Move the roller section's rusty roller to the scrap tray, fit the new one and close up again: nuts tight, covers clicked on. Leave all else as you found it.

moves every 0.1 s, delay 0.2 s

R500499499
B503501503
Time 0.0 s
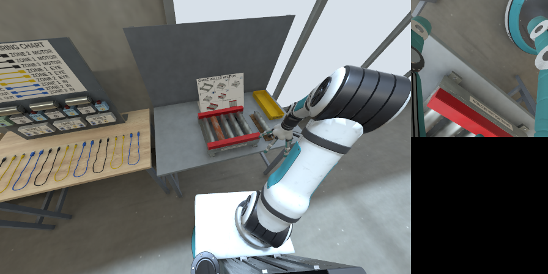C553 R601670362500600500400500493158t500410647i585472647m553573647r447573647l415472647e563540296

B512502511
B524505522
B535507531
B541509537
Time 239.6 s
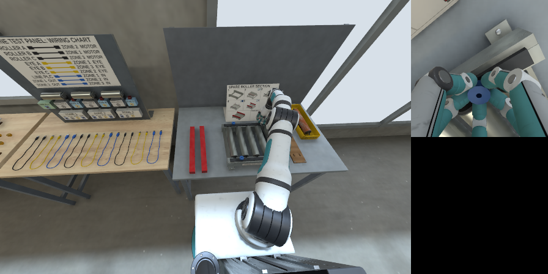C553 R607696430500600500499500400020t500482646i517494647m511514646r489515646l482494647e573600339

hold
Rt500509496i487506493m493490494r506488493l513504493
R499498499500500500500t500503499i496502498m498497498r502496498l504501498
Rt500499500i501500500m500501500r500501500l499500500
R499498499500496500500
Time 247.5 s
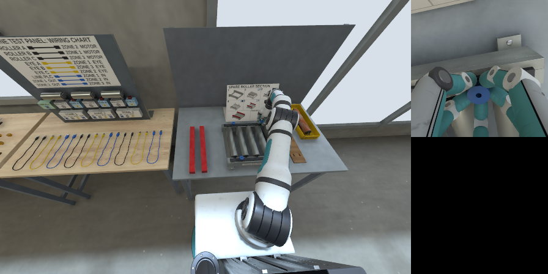C553 R607696430500600500548500412022t500481647i516491646m514511647r491516647l480498647e573600340

R499476496500483500500i501501500m499501500r499500500l499499500
R500475484500475500500t500498499i502500499m500502499r498502500l497499500
R501484469500471500500t500494500i506500500m503507500r495505500l495497500
R502489460500467500500t500494500i507500500m503508500l495496500
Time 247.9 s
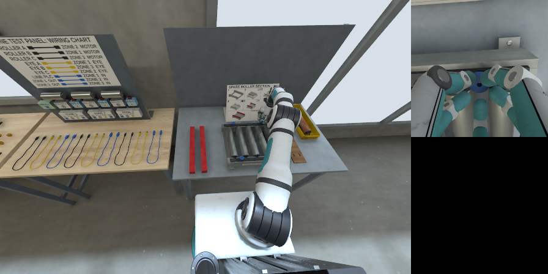C553 R607689427500600500567500425025t500479647i518491646m514513647r489517647l479497647e573592337

R502493452500460500500t500496500m501507500l497496500
R502497446500454500500
R503499443500452500500
R502500443499452500500
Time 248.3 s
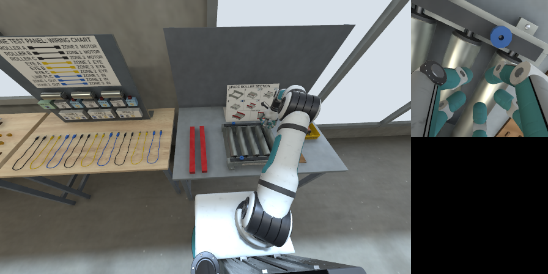C553 R608687408500600501596500473037t500473647i525491646m516521647r485522647l475493647e573571328

R502500444499453500500i501501500
R502500444499453500500
R503500445499453500500
R503500446499454500500
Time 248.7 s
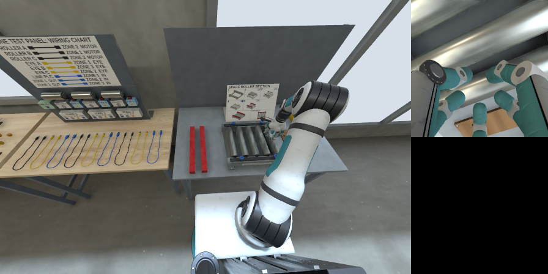C553 R610687385500600501591500542038t500473647i526492646m516522647r485522647l474492647e573558316

R502500449499456500500
R502501453500460500500
R502504460500465500500
R501507470499472499500
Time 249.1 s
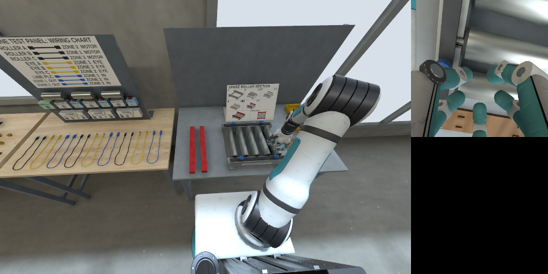C553 R611687364500600501548500588038t500473647i526492646m516522647r485522647l474492647e573549306

R500508481499480499500
R500504490500490500500
R500501497500497500500
R500499499
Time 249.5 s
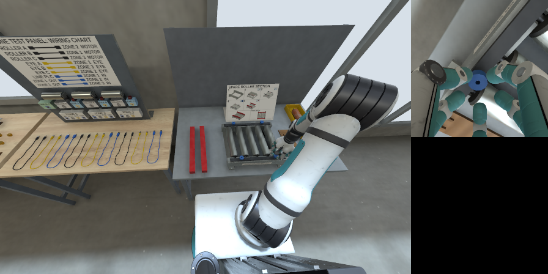C553 R611690355500600501520499598038t500473647i526492646m516522647r485522647l474492647e574548303

hold
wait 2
R499500499
hold
hold
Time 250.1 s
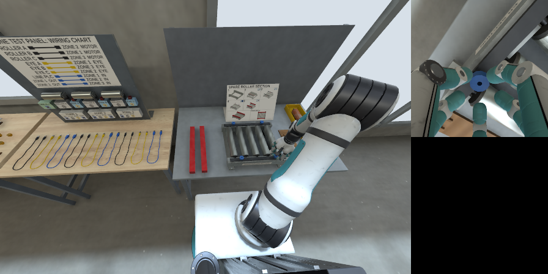C553 R612690355500600500519500598038t500473647i526492646m516522647r485522647l474492647e574548303

hold
R500506499
R501513499
R501514499
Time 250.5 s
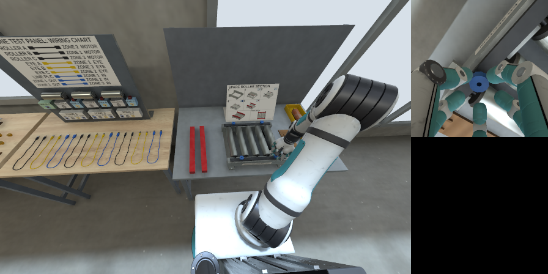C553 R611691355500600500519500598038t500473647i526492646m516522647r485522647l474492647e574548303

R500510500
R500505500
hold
hold
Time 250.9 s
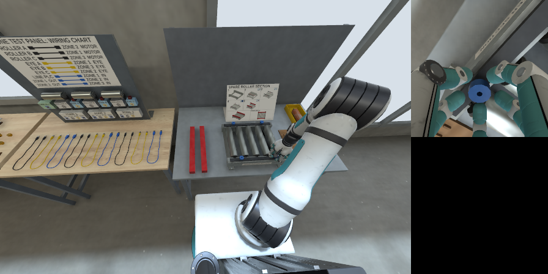C553 R612696355500600500519500598038t500473647i526492646m516522647r485522647l474492647e577551306

hold
Rt500502500i499500500m499499500r501498500l503500500
R499499499500503500500t500506500i496501500m497496500r503495500l506501500
R499499499500521501500t500509500i492502500m495493500r505493500l509503500
R500499499500541501500t500511500i490503501m493491500r506491500l506502500
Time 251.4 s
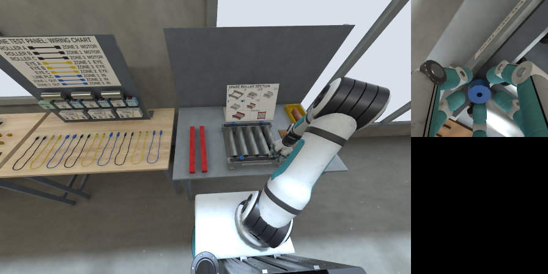C553 R612696355500600500520500598036t500474647i525492646m516521647r485521647l476492647e577551306

R500499498500552500500t500506499i493502500m497496499r503495499l506502499
R499500499500554500500t500500499i495502500r500499499l501500499
R499500499500554500500t500507496i493503496m494494496r504492496l508502496
R500500499500554500500t500512494i488505492m490488492r508486491l515503492
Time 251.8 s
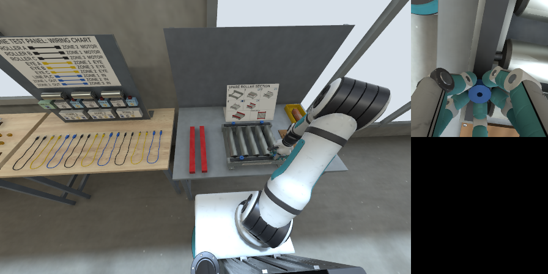C553 R612696355500600500571500570024t500481648i519493648m513516648r489517648l481495648e577551306

R500499499500553500500t500516492i483507488m487484489r512481488l521504488
R500499499500553500500m486485489
R499499499500554500500t500510495i489506493m489490493r507486492l515501493
R499499499500554500500i489507494l515500493
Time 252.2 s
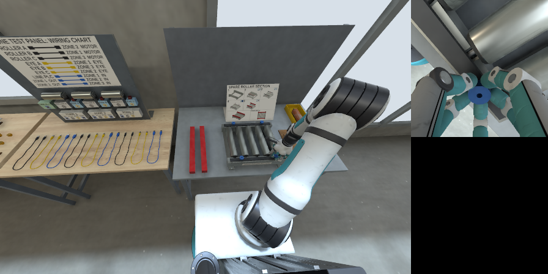C553 R612697355500600500599500490021t500482647i517493646m512514647r491516647l482497647e577551306

R500499499500554500500t500512494i486509492m486488491r506483491l518499492
R500499499500554500500t500514493i485511490m484487489r506481489l520499490
R500499499500548500500i484513489m482487489r505479489l520498490
R500499499500535500500i484515489m481489489r503479489
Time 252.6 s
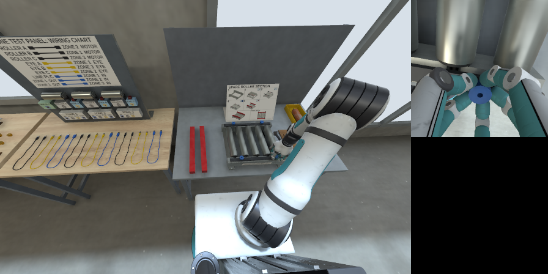C553 R612697355500600500563500423021t500482647i517490647m514513647r494517647l482498647e577551307

R500499499500524500500i485516489r502478489l520496490
R500499499500495500500i486517489m480490489r501477489l520495490
Ri487518489m479492489r500476489l522493489
hold
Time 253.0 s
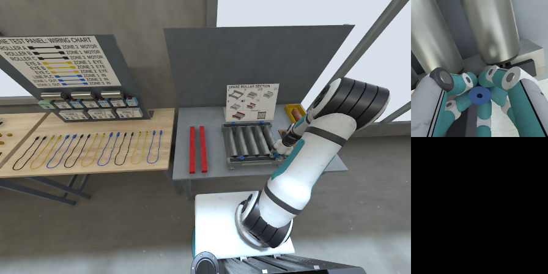C553 R612697355499600500534500406021t500482647i516490646m514511646r495518646l482499647e577551306

hold
Ri486511490m481492489r501476488l523495488
Rt500511495i490507494m487493493r502483492l517498492
Rt500503498i497502498m496498498r500495498l505500498
Rt500499500i501500500m500501500r500501500l500501500
Rm500501500l499500500
R499497498500498500500t500499500i500501500m499501500r499500500
R499485498500488500500i500501500m499501500r498500500l499499500
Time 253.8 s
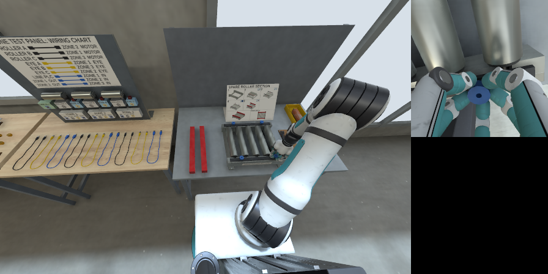C553 R612696355499600500545500411024t500480648i518494646m515513647r493519647l480497648e577551306

R495474498500475500500t500497499i503500499m501503499r497502499l497498499
R478474498501461500500t500494499i506498499m502506499r495504500l494497500
R461483497501450500500i507497500m502507500r494504500l495496500
R456492497500444500500i504498501r495502500
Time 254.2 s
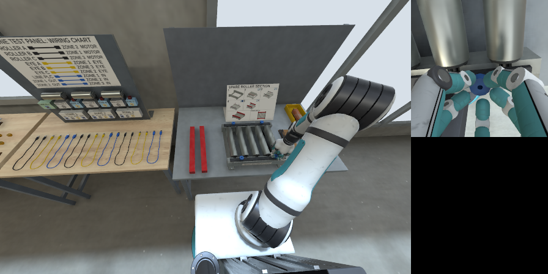C553 R611691354499600499560500420026t500479647i520495646m514514647r491519647l479496647e574548303

R459497498500441500500
R461500497500440500500r498500500l500499499
R462500497500440500500
R462500497500440501500
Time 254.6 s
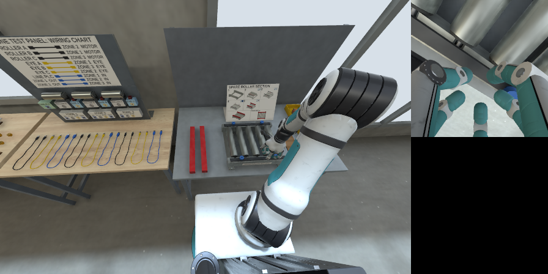C553 R594687354500600500599500487037t500473647i526492647m516521647r485522647l474492647e565542300

R461500497500440501500
R461500497500440501500
R461500497500441500500
R462501497500443500500
